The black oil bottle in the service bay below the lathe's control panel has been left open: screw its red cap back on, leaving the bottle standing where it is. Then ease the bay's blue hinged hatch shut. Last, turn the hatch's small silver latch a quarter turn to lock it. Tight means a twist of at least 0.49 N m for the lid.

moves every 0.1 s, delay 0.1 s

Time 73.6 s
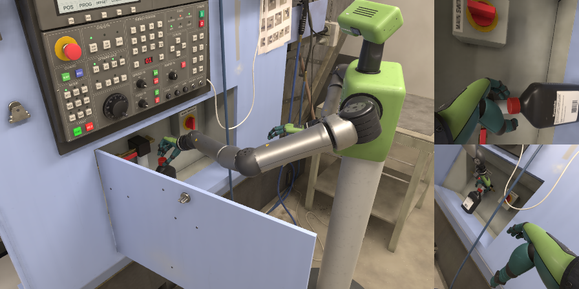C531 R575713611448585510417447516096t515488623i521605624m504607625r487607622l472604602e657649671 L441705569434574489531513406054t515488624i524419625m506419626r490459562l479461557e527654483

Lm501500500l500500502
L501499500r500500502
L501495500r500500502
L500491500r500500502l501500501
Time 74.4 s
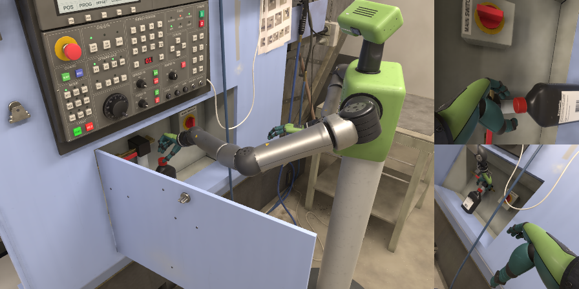C531 R575713611448585510417447516096t515488623i521605624m504607625r487607622l472604602e657649671 L442700568434574489531513406053t515487624i524420626m507419626r490459566l479461560e527652481

L530499489507506501500e507508462
L537500485508506498500e509505457
L538498480501500487500
L535496472494494478500
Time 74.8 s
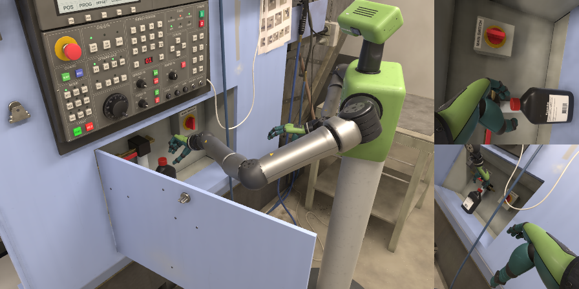C531 R575713611448585510417447516096t515488623i521605624m504607625r487607622l472604602e656649671 L458699561438579497527518405053t515487624i524420626m507419626r490459566l479461560e529653464

L528495461489491476500
L522493451486489476500
L518487445486488477500
L515480444487488478500
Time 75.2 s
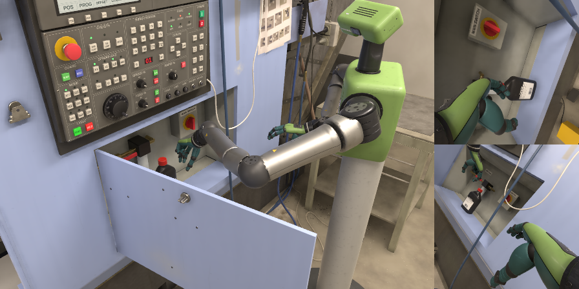C531 R575713611448585510417447516096t515488623i521605624m504607625r487607622l472604602e657649671 L470696541469592475543490410053t515487624i524420626m507419626r490459566l479461560e529642454

L512471443489488480500
L510463446492489481500e504473478
L509457449495489483500
L507454452498490485500
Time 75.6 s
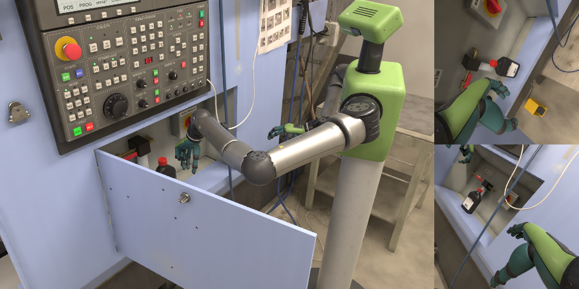C531 R575713611448585510417447516096t515488623i521605624m504607625r487607622l472604602e657649671 L476681517500592462551467421053t515487624i524420626m507419626r490459566l479461560e531632444

L505451454502490487500
L503449455505490489500
L502447454508490491500
L502448455511490493500
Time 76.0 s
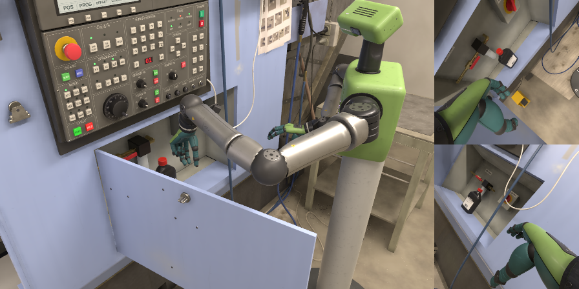C531 R575713611448585510417447516096t515488623i521605624m504607625r487607622l472604602e657649671 L478660498519593470557464426053t515487624i524420626m507419626r490459566l479461560e537625433

L500448453514490495500e521484473
L496451454516489498500
L489450454519487503500
L481455455520486507500
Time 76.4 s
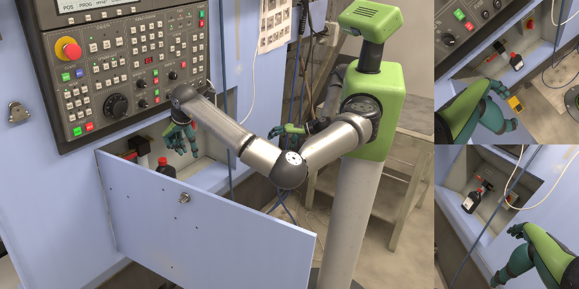C531 R575713611448585510417447516096t515488623i521605624m504607625r487607622l472604602e657649671 L477638479524597497568481429053t515487624i524420626m507419626r490459566l479461560e546619421

L473464455519484510500
L467475453517481512500
L466492449513479511500
L467509448509480509500
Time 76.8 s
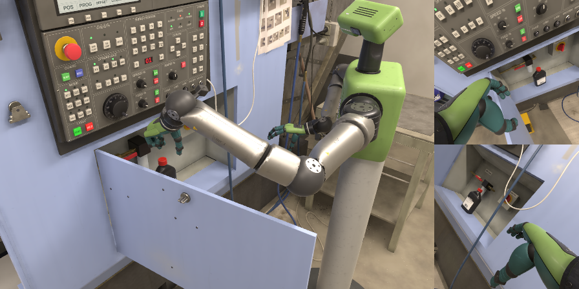C531 R575713611448585510417447516096t515488623i521605624m504607625r487607622l472604602e657649671 L463627459505597526586509449053t515487624i524420626m507419626r490459566l479461560e554619415

L472525451504482506500
L479538461502485504500
L491546482
L499547497499498501500
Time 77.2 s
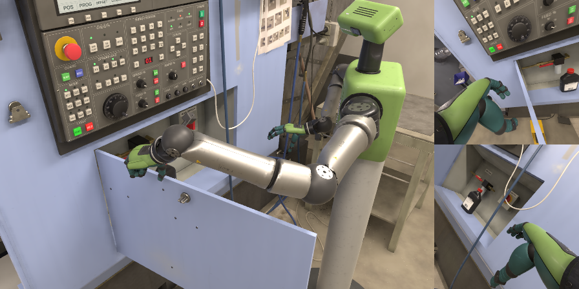C531 R575713611448585510417447516096t515488623i521605624m504607625r487607622l472604602e657649671 L454641444493595531593517468053t515487624i524420626m507419626r490459566l479461560e560622411

L502538503
L502524502
L501511501
hold
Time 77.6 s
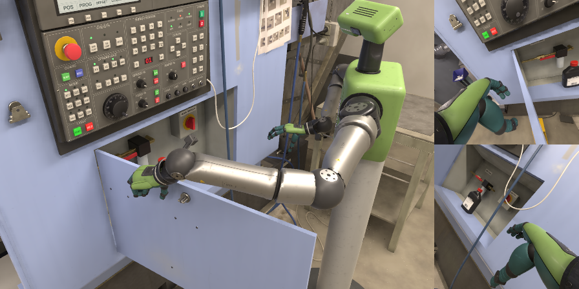C531 R575713611448585510417447516096t515488623i521605624m504607625r487607622l472604602e657649671 L454653444493595530593517468053t515487624i524420626m507419626r490459566l479461560e562623409

hold
hold
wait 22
L503501504
L506501509
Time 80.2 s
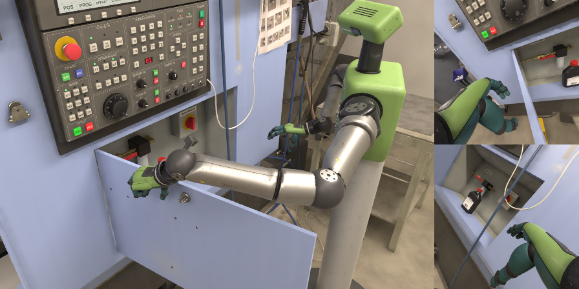C531 R575713611448585510417447516096t515488623i521605624m504607625r487607622l472604602e657649671 L455653445493595530593517468053t515487624i524420626m507419626r490459566l479461560e563623409

L507500511
L507500513501500501500
L509501515501500502500
L511501516501500503500
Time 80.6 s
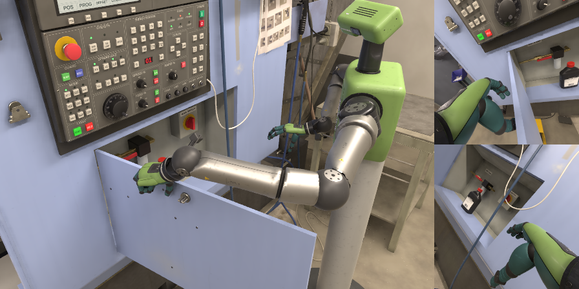C531 R575713611448585510417447516096t515488623i521605624m504607625r487607622l472604602e657649671 L458653451491595530593518468053t515487624i524420626m507419626r490459566l479461560e566622407

L511501519501501505500
L512503521502501506500
L512504524503501507500t506502501
L511503524503501507500t506501501
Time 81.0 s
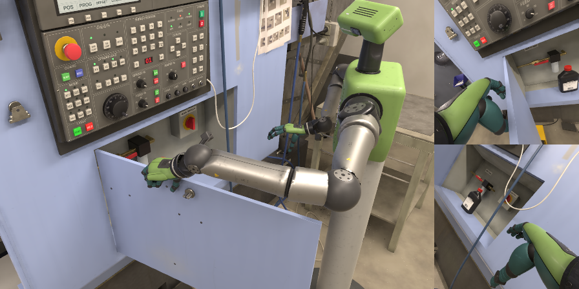C531 R575713611448585510417447516096t515488623i521605624m504607625r487607622l472604602e656649671 L462653458483593532591527468052t514487624i523420625m507419626r490459566l479461560e571620404

L509503523502501507500t504501501
L507503522502501507500t500499500i502500500
L506503522502501507500t498500500
L506503522502502507500i502499500
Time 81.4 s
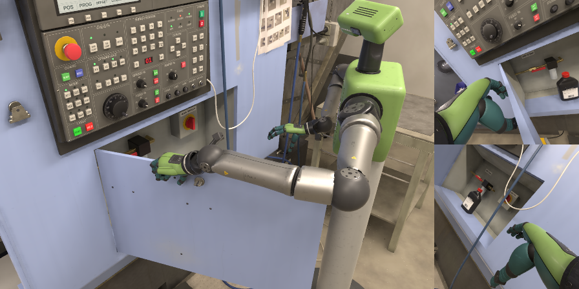C531 R575713611448585510417447516096t515488623i521605624m504607625r487607622l472604602e657649671 L465654467474590535587538468051t516487625i523421625m507419626r490459566l479461560e574619403

L506503523502502507500t499500500i502498500
L505503524502501507500
L503503524502501506500i502498500
L502503525502502507500
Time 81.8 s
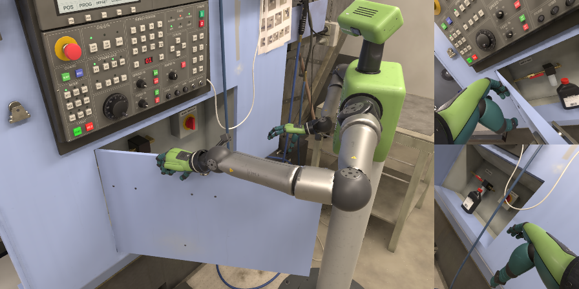C531 R575713611448585510417447516096t515488623i521605624m504607625r487607622l472604602e657649671 L467655476465586537582547469051t515487625i523421625m507419626r490459566l479461560e574619403

L501503525503502507500i502497501
L501503525503501507500
L500503524502501507500i502495501
L499503524502502507500i502495500
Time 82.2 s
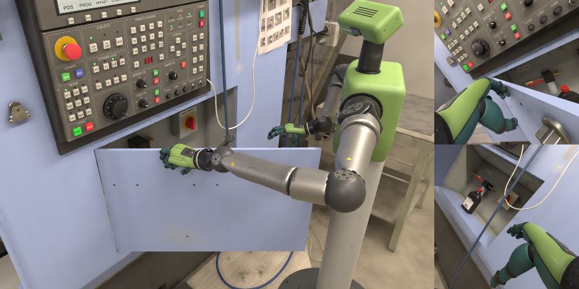C531 R575713611448585510417447516096t515488623i521605624m504607625r487607622l472604602e657649671 L467656485457580541577557469051t515487625i524422626m507419626r490459566l479461560e571621404

L497503524502501507500i502495500
L496503524502501506500
L496502523503501507500i502494500e487510508
L495502523503501507500e487512508
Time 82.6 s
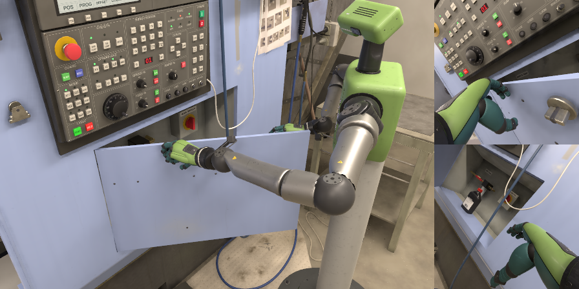C531 R575713611448585510417447516096t515488623i521605624m504607625r487607622l472604602e657649671 L465657495450574544570565471052t515487625i524421625m507419626r490459566l479461560e566625407

L493502523502501507500
L493503522502501507500i502493500
L492502521502501507500
L491502521503501507500i501494500
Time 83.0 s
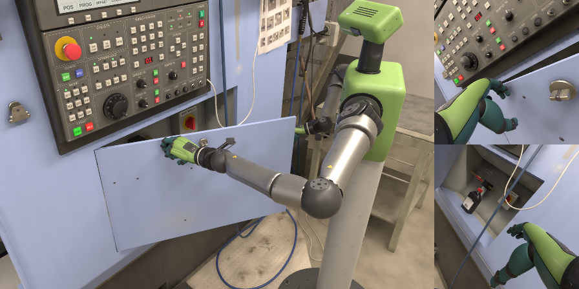C531 R575713611448585510417447516096t515488623i521605624m504607625r487607622l472604602e657649671 L463657503444568547564572472052t515487625i524420625m507419626r490459566l479461560e562631410

L490501521503500507500
L490501520502500506500
L490501517502500506500
L490501515502500505500i501494501
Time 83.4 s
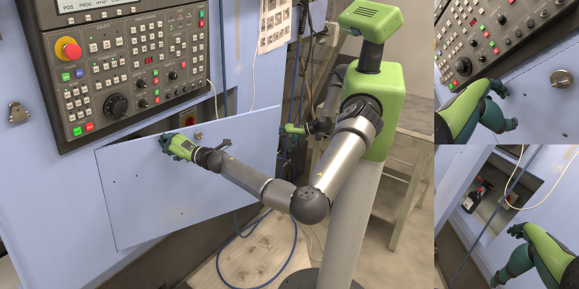C531 R575713611448585510417447516096t515488623i521605624m504607625r487607622l472604602e657649671 L459658512438560550556579475052t515487625i524420625m507419626r490459566l479461560e557643416

L491501511502500504500i501494501
L493500509501500504500
L494501506
L495500505501500502500i500497500
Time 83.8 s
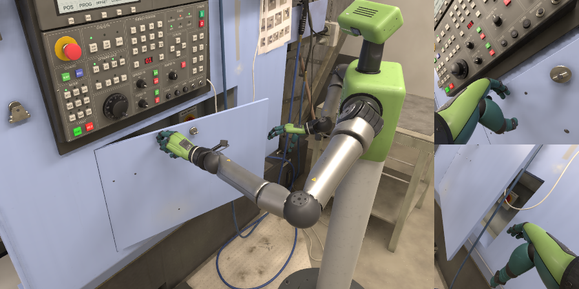C531 R575713611448585510417447516096t515488623i521605624m504607625r487607622l472604602e657649671 L456658516435556551552582476054t515487625i525417626m507419626r490459566l479461560e555649420

L496500505501500502500i500498500
L496501505501500502500i500498500
L496501505i500498500
L496502505500500501500i501498500
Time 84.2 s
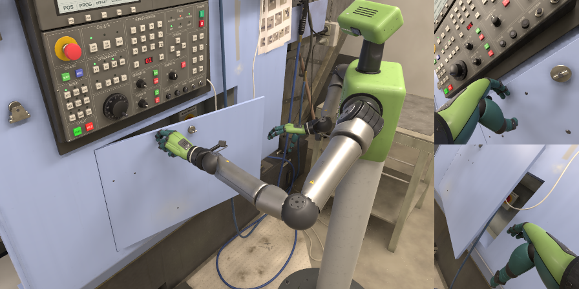C531 R575713611448585510417447516096t515488623i521605624m504607625r487607622l472604602e656649671 L454658517433554552550584477053t515487625i524418626m507419626r490459566l479461560e554652423

L497501504500500501500
hold
Li500499500
hold
Li500500499
hold
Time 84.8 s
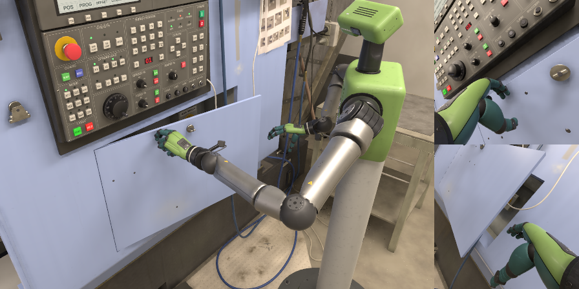C531 R575713611448585510417447516096t515488623i521605624m504607625r487607622l472604602e657649671 L454658518433553552549584477053t515487625i524418625m507419626r490459566l479461560e554654424

hold
L498501501500500501500i500501501
L497501503
L496501505501500501500i500501501e497504505
L496501506501500502500i500499500
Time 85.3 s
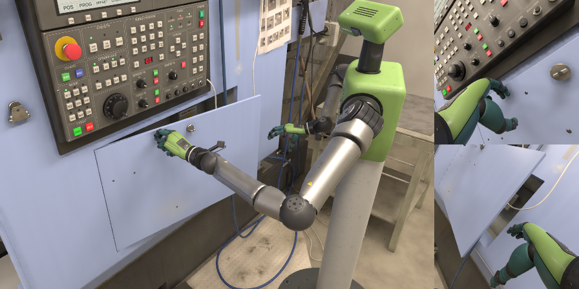C531 R575713611448585510417447516096t515488623i521605624m504607625r487607622l472604602e656649671 L453658519432552552548585478051t515487625i523422625m507419626r490459566l479461560e553655425

L495502506
L495502506500500501500i501497500
L496502506500500501500
L496502505501500501500i501496501
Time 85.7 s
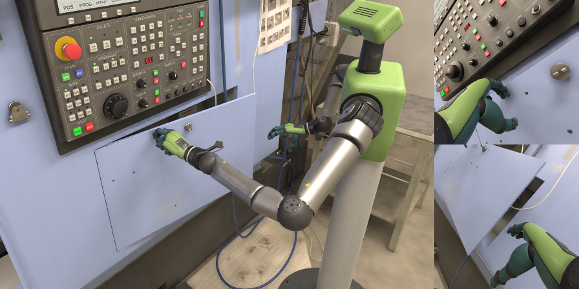C531 R575713611448585510417447516096t515488623i521605624m504607625r487607622l472604602e657649671 L451658521431550553546586479052t515487625i523421625m507419626r490459566l479461560e553658428

L496501505501500502500
L496501505
L497501504i501496500
hold
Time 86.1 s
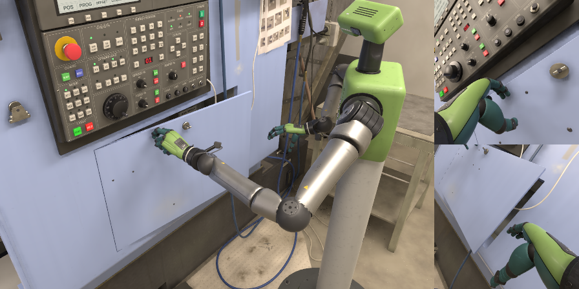C531 R575713611448585510417447516096t515488623i521605624m504607625r487607622l472604602e657649671 L450659522430548553544587479052t515487625i524420626m507419626r490459566l479461560e552661430

hold
hold
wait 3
L499500501500501501500
L498500503
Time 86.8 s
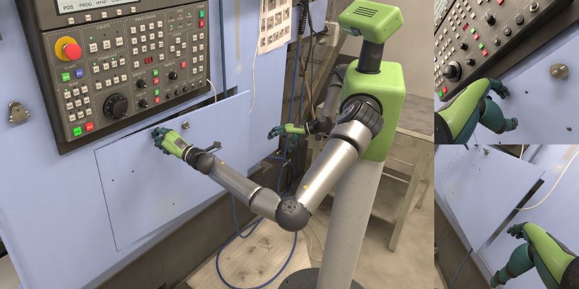C531 R575713611448585510417447516096t515488623i521605624m504607625r487607622l472604602e657649671 L450659523430548553544587479052t515487625i524420626m507419626r490459566l479461560e552662431

L497501504500500501500i500497500
L496501504
L496502504501500501500i501495500
L496501503
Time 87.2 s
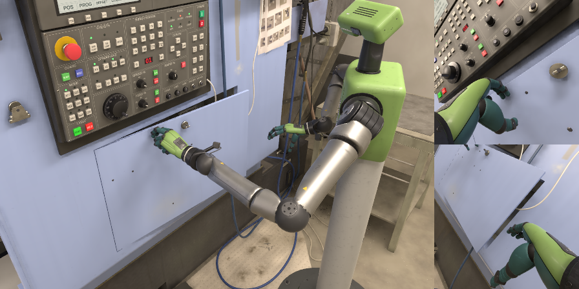C531 R575713611448585510417447516096t515488623i521605624m504607625r487607622l472604602e657649671 L449658524429546554542588479052t515487625i523421625m507419626r490459566l479461560e552665433

L497501503500500501500
L497500503
hold
hold
